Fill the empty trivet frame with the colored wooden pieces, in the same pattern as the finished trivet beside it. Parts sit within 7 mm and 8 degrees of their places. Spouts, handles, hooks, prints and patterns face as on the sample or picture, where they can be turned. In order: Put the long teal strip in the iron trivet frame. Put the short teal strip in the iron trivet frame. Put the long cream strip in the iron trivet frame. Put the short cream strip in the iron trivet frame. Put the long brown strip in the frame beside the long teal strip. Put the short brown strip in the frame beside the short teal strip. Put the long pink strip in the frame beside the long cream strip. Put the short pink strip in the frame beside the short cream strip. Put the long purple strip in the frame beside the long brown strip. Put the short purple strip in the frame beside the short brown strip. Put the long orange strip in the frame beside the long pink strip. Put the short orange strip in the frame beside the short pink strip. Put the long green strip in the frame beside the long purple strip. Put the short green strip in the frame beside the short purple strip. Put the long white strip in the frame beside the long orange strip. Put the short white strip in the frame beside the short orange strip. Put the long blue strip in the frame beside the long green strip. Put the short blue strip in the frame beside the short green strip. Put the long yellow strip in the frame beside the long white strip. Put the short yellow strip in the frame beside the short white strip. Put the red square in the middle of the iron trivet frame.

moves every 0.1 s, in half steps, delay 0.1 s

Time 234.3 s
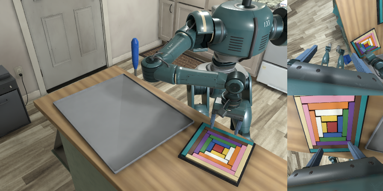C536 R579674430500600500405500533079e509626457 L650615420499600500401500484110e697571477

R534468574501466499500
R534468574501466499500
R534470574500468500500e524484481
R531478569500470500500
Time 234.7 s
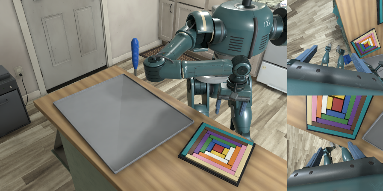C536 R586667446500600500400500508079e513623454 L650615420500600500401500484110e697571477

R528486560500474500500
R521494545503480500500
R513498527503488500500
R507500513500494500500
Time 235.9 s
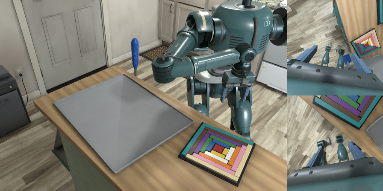C536 R592665458500600500401500489079e519623451 L650615420499600500401500484110e697571477

hold
hold
hold
hold
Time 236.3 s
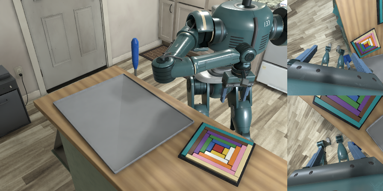C536 R592665458500600500401500489079e519623451 L650615420499600500401500484110e697571477

done
